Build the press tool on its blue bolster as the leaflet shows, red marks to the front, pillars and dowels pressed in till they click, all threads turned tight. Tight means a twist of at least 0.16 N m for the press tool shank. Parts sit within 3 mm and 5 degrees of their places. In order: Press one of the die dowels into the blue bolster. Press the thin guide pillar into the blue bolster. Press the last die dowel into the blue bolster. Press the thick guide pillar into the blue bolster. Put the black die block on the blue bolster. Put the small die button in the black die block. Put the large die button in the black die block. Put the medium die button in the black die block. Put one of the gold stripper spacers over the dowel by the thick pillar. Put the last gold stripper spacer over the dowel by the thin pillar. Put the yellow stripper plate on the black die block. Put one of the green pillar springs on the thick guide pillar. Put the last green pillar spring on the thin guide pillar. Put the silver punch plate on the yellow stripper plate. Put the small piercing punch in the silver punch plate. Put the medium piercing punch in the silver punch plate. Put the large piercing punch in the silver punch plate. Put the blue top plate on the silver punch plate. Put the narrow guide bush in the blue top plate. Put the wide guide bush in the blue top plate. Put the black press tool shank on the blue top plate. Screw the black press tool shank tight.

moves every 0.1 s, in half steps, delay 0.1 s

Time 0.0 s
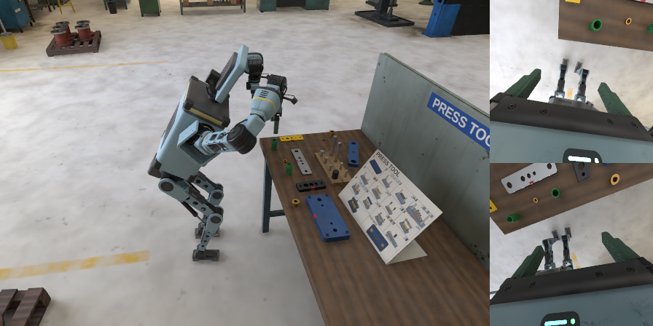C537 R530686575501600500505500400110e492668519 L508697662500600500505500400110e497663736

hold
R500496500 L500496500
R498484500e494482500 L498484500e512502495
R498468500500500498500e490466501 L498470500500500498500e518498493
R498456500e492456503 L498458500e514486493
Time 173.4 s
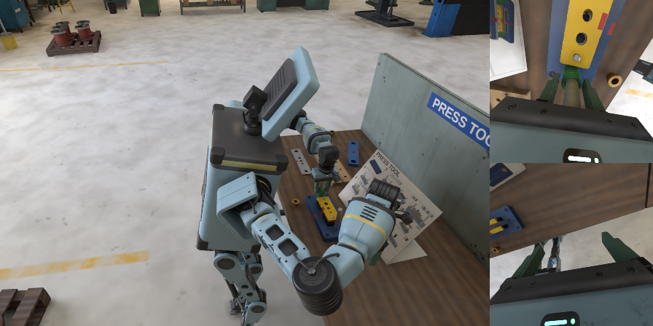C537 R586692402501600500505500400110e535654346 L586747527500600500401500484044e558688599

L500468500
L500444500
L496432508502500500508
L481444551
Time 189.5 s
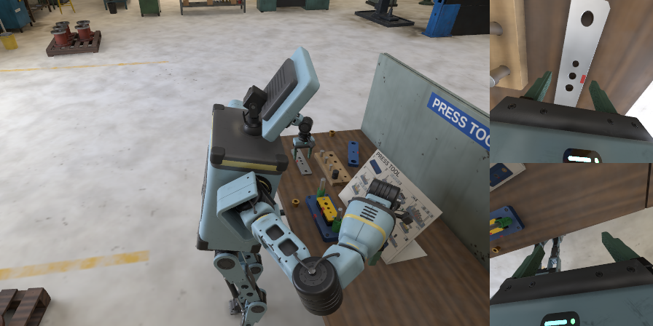C537 R586692402501600500505500400110e535654346 L578761613501600499401501485073e507676630

hold
hold
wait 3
L498512500e506496500
L496524500500500502500
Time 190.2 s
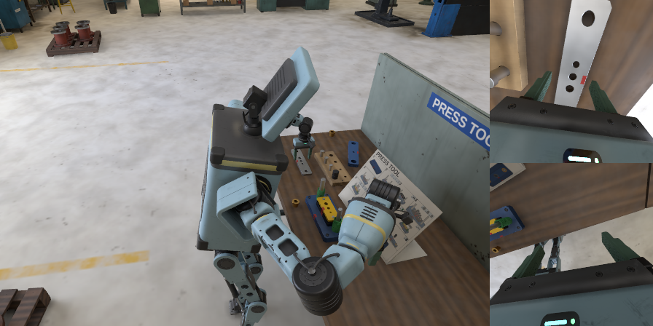C537 R586692402501600500505500400110e535654346 L578761613501600499401501485073e508676630

L498530500
L498528500
L498518500
hold
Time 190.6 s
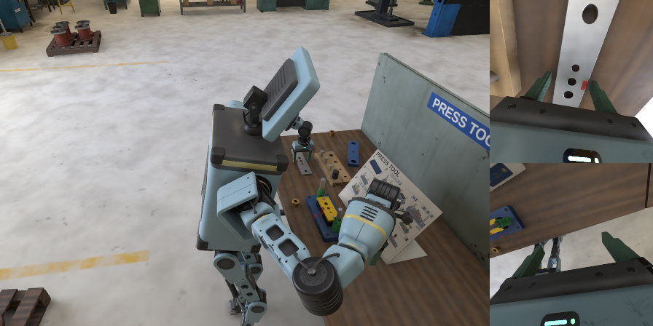C537 R586692402501600500505500400110e535654346 L577767613500600499401500485073e510677629

hold
L500500500502500500471
hold
hold
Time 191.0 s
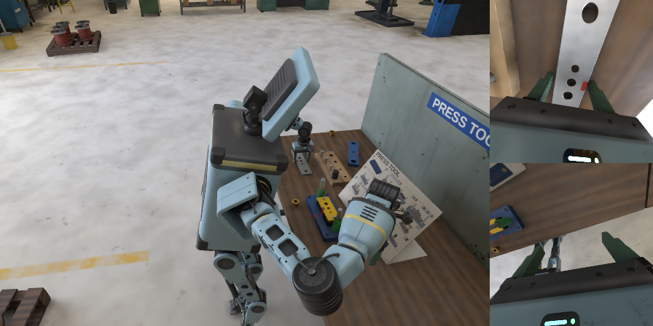C537 R586692402501600500505500400110e535654346 L577767613500600500401500485060e510677629

hold
L500496500500500500490
L500484500500500500490
L500466500
L504430500
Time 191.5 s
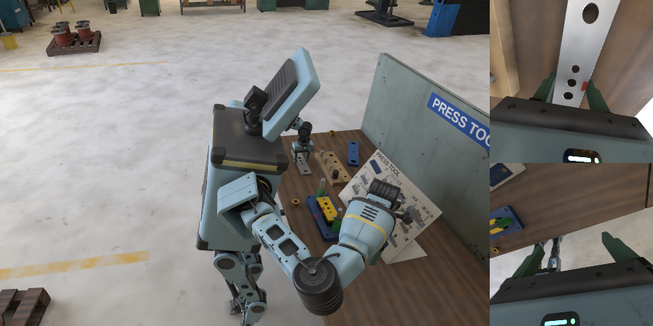C537 R586692402501600500505500400110e535654346 L577767613500600500401500485056e510677629

L504400496
L502376492
L503374484
L506386462
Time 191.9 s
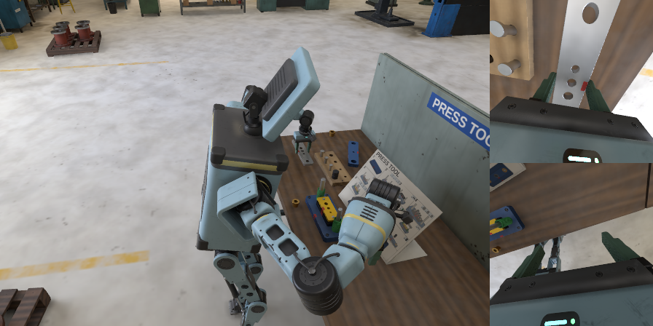C537 R586691402501600500505500400110e535654346 L577746612500600500401500485056e505673630

L508404437
L511428413
L514448397
L514464387e563494488
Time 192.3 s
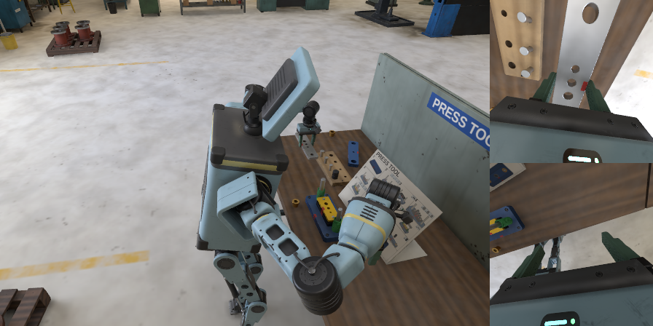C537 R586692402501600500505500400110e535654346 L578730598500600500401500485056e506671630

L514470387e569494484
L514474387e577496478
L512476387498500500500e583496471
L512478387e586496465
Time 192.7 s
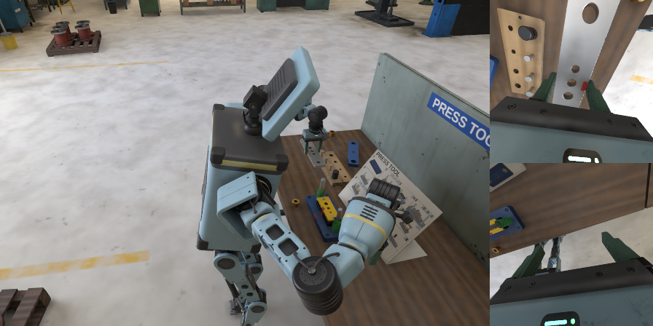C537 R586691402501600500505500400110e535654346 L581725574500600500401500484056e521670627

L512476387e590496455
L514472389e589492447
L512476389e589490439
L512476387e586490433
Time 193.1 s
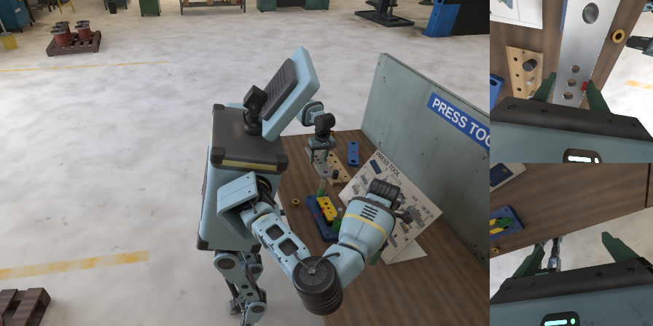C537 R586692402501600500505500400110e535654346 L584722550500600500401500484056e541670618

L514474387e584488425
L514474389e578486419
L512476389e571488414
L512476389e563486408
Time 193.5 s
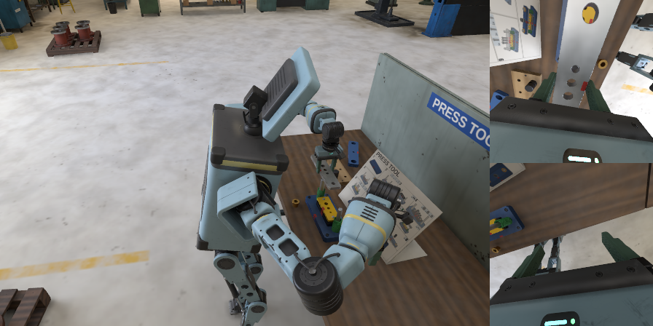C537 R586692402501600500505500400110e535654346 L587718526500600500401500484056e559668602

L512482393e555488407
L509508411e542502422
L506532434e529516442
L504538466e514522469
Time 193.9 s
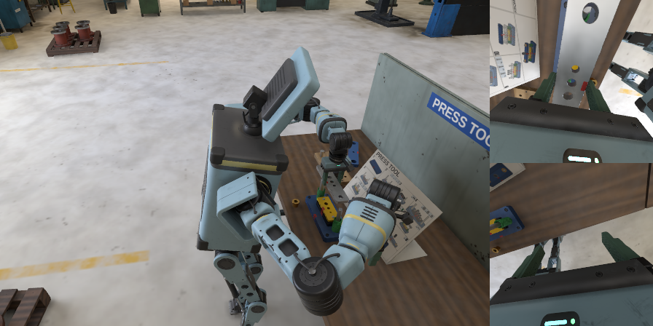C537 R586692402501600500505500400110e535654346 L589719505500600500401500484056e571667582

L501528490e503516490
L500512502e498506502
Le498500502
hold
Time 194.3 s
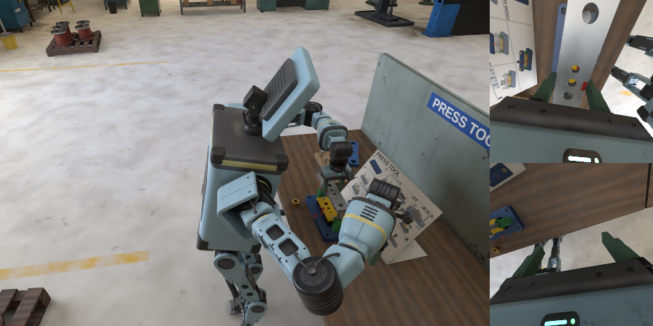C537 R586692402501600500505500400110e535654346 L590725503500600500401500484056e573671578

hold
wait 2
L498492500
hold
hold
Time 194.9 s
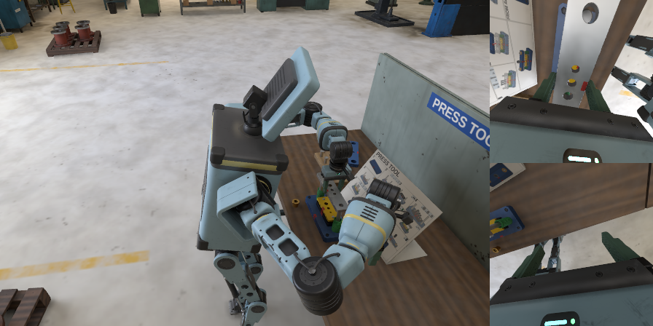C537 R586692402501600500505500400110e535654346 L589725503500600500401500484056e573671578

hold
L500494500500498500500
L500496500
L500500500
L500500500
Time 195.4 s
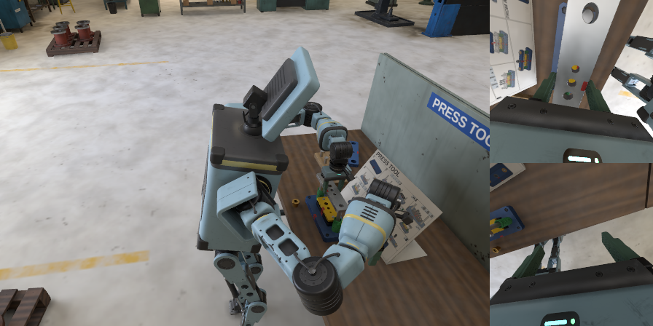C537 R586692402501600500505500400110e535654346 L590726503500600500401500483056e573671578

L500500500
L500500500
L500500500
L500498500
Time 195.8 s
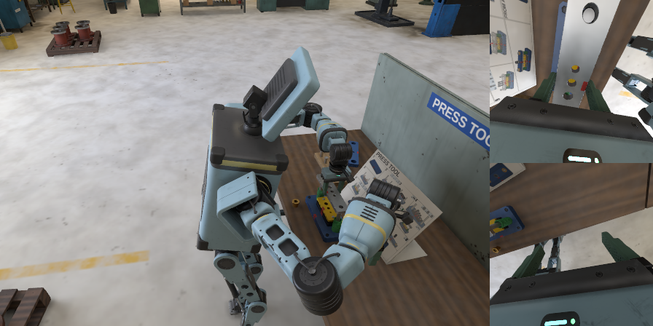C537 R586692402501600500505500400110e535654346 L590728503500600500401500484056e572673578

L498496500
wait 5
L498490500
hold
hold
L498502500
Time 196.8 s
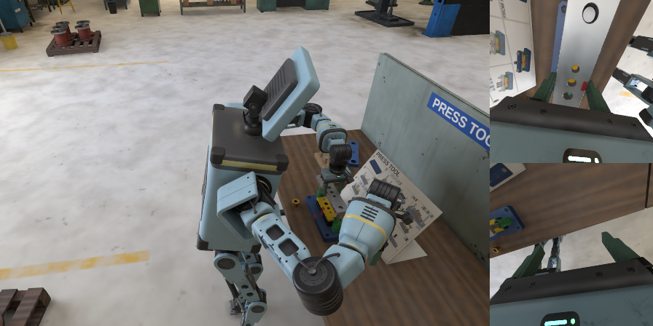C537 R586692402501600500505500400110e535654346 L590729503500600500401500484056e572673578

L498518500
L498536500e502516496
L498544500502498500500e502520496
L498538500e500520496
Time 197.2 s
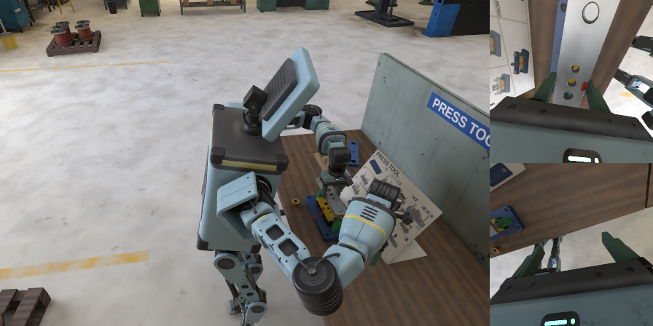C537 R586692402501600500505500400110e535654346 L590734503500600500401500484056e572675578

L498522500e498512498
L498512500e498506500
L498508500e500504500
Le500502502
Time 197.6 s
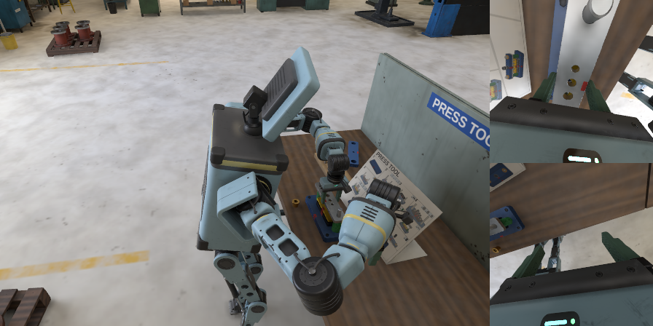C537 R586692402501600500505500400110e535654346 L590741503500600501401500483056e572679577

hold
L498494500502500500500
hold
L498500500502500500510
L498500500502500500509
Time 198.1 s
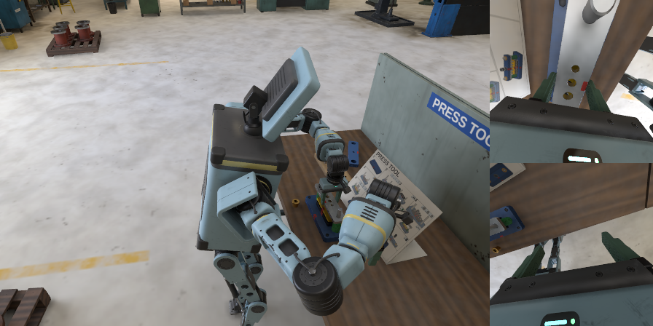C537 R586692402501600500505500400110e535654346 L590742503500600499401500483056e572680578

hold
hold
hold
L500486500
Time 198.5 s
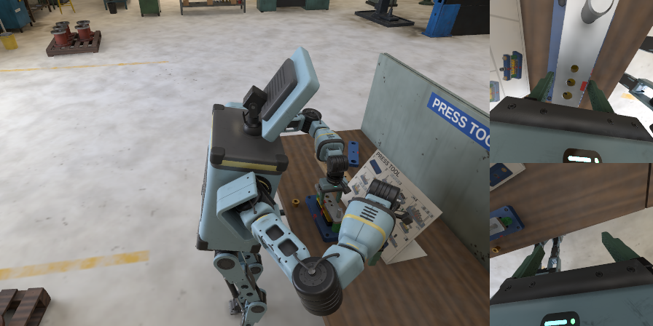C537 R586692402501600500505500400110e535654346 L590742503500600500401500483065e572680578

L500468502
L499446514
L496438532e490460533
L492454563
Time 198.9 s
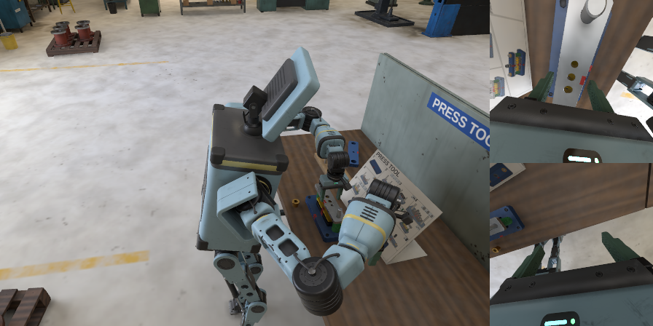C537 R586692402501600500505500400110e535654346 L589736504500600500401500483065e572677579

L489480589
L486500605
L488506607
L494510609
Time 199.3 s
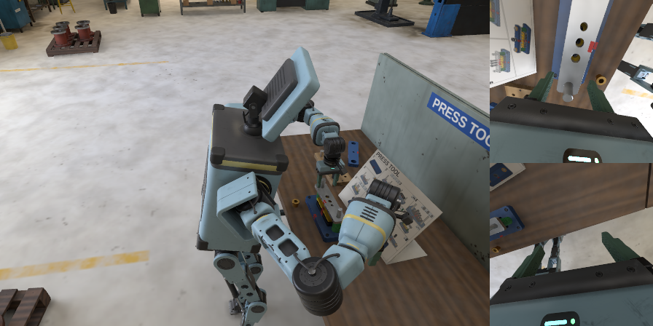C537 R586692402501600500505500400110e535654346 L587730521501600500401501483065e564673595

L500510608e428496576
L510510608500498500500e430492566
L522508605500498500470
L534510602
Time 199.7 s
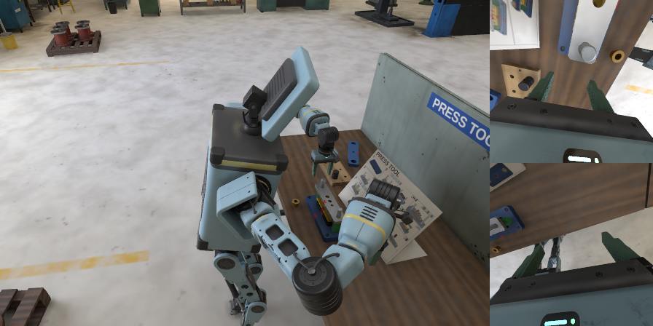C537 R586692402501600500505500400110e535654346 L587732544501600500401501483065e549673611

L546508598
L555508593
L561510591
L563512589
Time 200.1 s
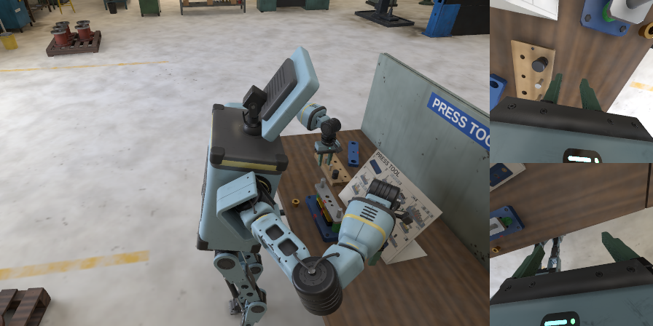C537 R586692402501600500505500400110e535654346 L596734565500600500402500483035e540673618

L563516583
L552536567e512506493
L539554548
L521552525
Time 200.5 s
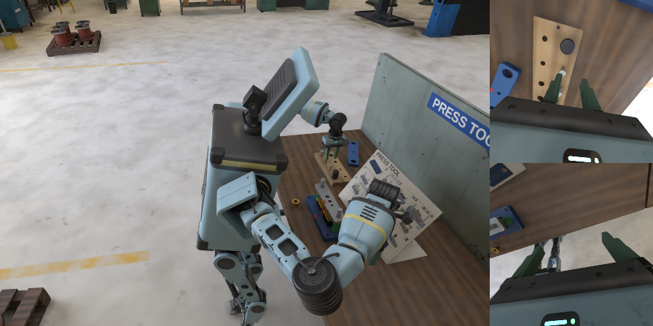C537 R586692402501600500505500400110e535654346 L609739582500600499402500482035e540674618

L508536508
L500520500
L500506500
hold
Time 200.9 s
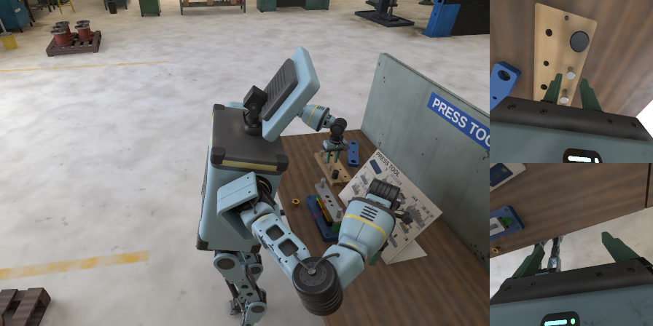C537 R586692402501600500505500400110e535654346 L612747586501600500402501482035e542677616

hold
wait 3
L502512500500502500500
L502524500
L502532500
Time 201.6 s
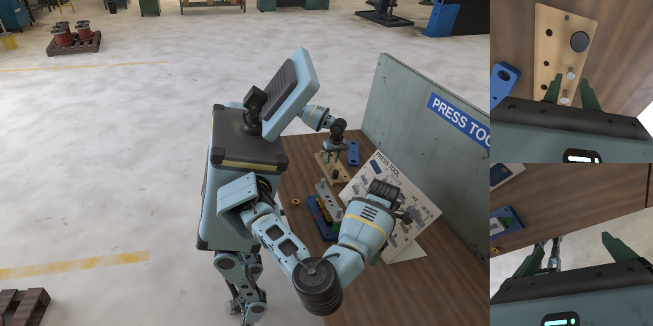C537 R586692402501600500505500400110e535654346 L612748586501600500401501483035e542678616

L502528500498500500465
L500518500
hold
hold
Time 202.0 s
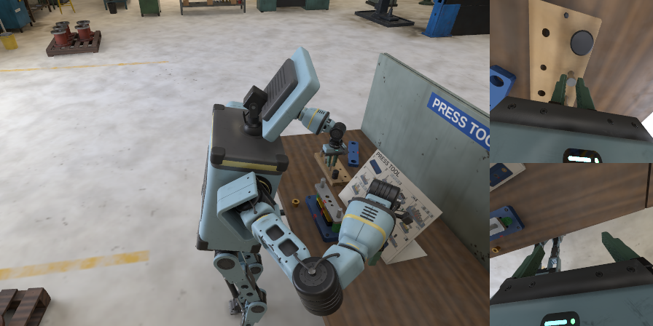C537 R586692402501600500505500400110e535654346 L612754586500600499401500483017e543680615

L502498500
L502484500
L500464500
L500436500
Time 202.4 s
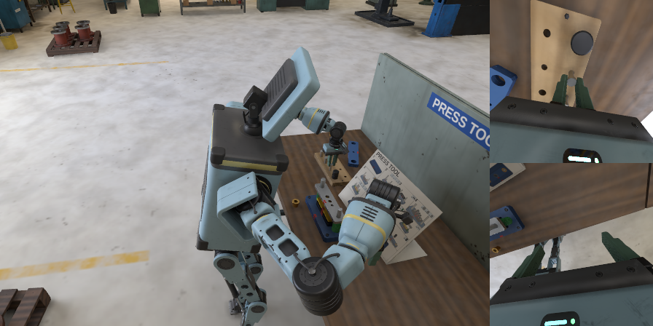C537 R586692402501600500505500400110e535654346 L612751586500600499401500483017e543680615

L498416492
L489420451e506466498
L477440407e519472487
L474458385e529484480
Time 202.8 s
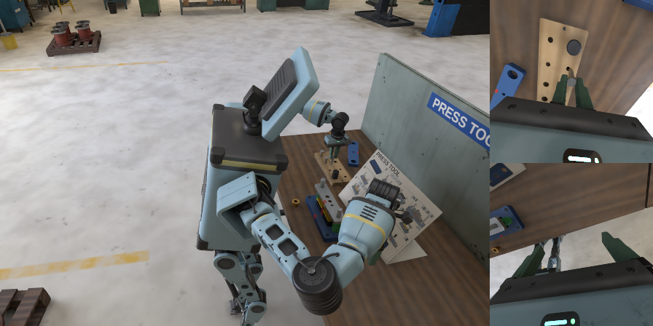C537 R586691402501600500505500400110e535654346 L611736579501600499401501483017e542674617

L474468387e537492474
L474472389500502502500e540492470
L474470391e542488464
L472472391e546488457
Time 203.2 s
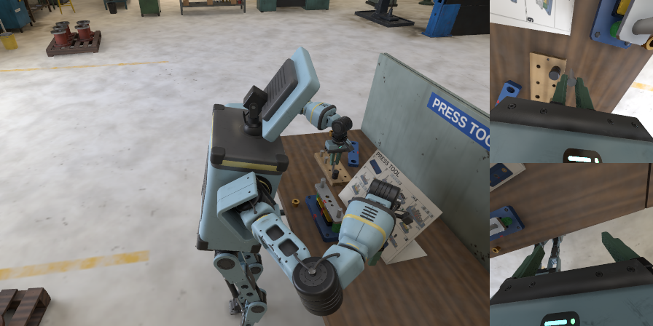C537 R586692402501600500505500400110e535654346 L605729555500600500401500484017e549671611

L474470389e547488451
L474472389e551490443
L474470391e549486437
L474472391e548486431
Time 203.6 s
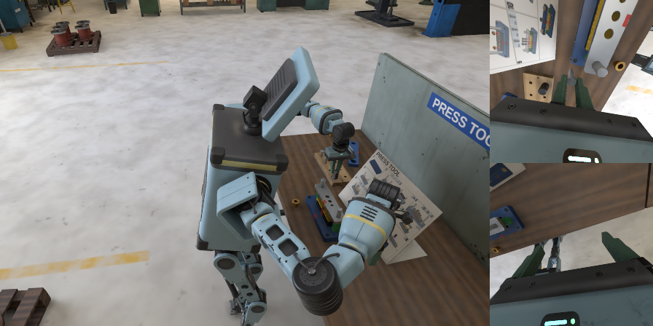C537 R586692402501600500505500400110e535654346 L599722531500600500401500484017e559669601

L474472391e548484425
L474474391e546484419
L476476393e539486418
L479502409e530498426
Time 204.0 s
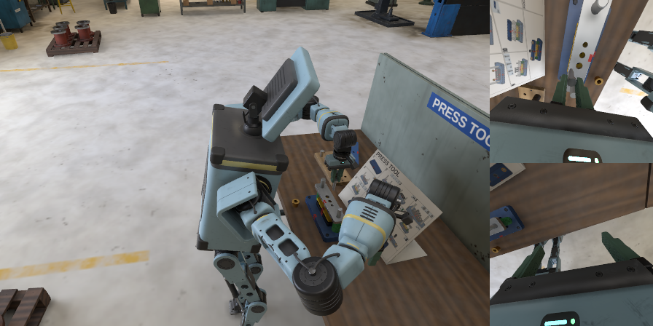C537 R586692402501600500505500400110e535654346 L593716508500600500401500484017e570665585

L482530433
L490542465
L497536486
L500522498
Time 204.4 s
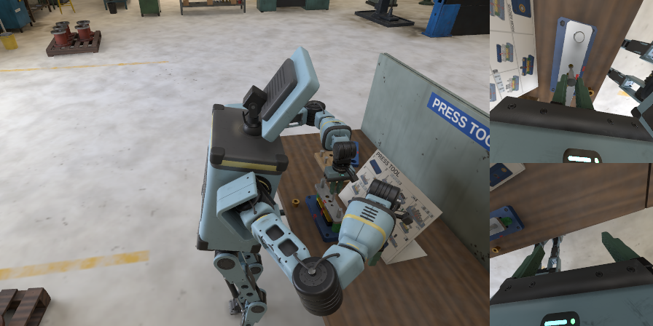C537 R586692402501600500505500400110e535654346 L590722496499600500401499484017e575667572

hold
hold
hold
hold
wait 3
